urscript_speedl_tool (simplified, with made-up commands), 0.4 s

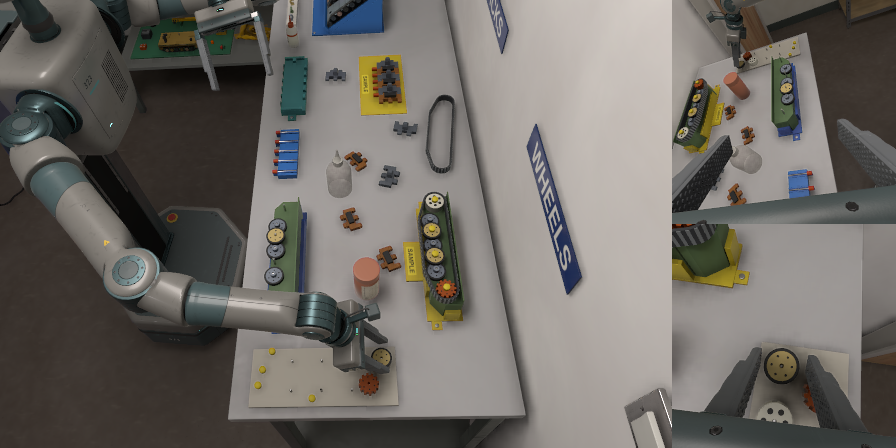R 34 1067 344, 47 88 0, 0 0 -100, 54. L -271 791 926, 20 66 -73, -97 22 -6, 128. Base. Camera 1122, -5 84 54, 100 6 0

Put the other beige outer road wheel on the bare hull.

right: speedl(in_tool([-0.016, -0.002, 0.032, 0.00, 0.00, 0.00]), a=5)
right: rq_move(147)
left: speedl(in_tool([0.000, 0.000, 0.000, 0.00, 0.00, 0.00]), a=5)
left: rq_move(0)
set_base([0.000, 0.000, 0.000])
